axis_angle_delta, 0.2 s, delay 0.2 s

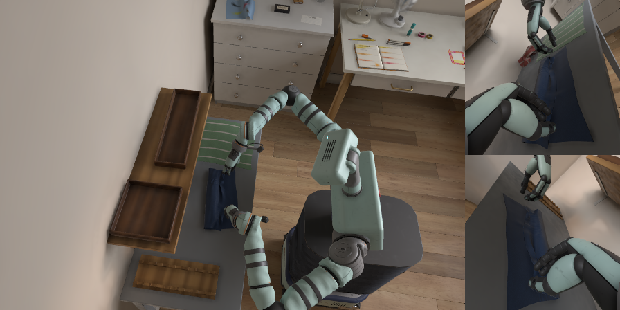R 573 -127 850, 7 4 -100, 54 84 7, 11, tips 13 27 105, 18 51 105, 4 52 105. L 542 87 853, 8 -3 -100, -64 76 -8, 12, tips 12 -27 105, 18 -52 105, 4 -51 106. Base. Camera 523 629 2111, 3 -55 -83, -99 -12 4

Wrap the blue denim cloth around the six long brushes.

right position: -0.6 -0.9 0.0; rotation: -0.12 0.13 0.98 15.8; gripper: 1.2; thumb: 0.0 0.0 0.0; index: 0.0 0.0 0.0; middle: 0.0 -0.1 0.0
left position: -1.2 0.3 -0.1; rotation: 0.13 0.13 -0.98 15.3; gripper: 1.2; thumb: 0.1 0.1 -0.1; index: 0.0 0.0 0.0; middle: 0.0 0.0 0.0
base: 0.0 0.0 0.0
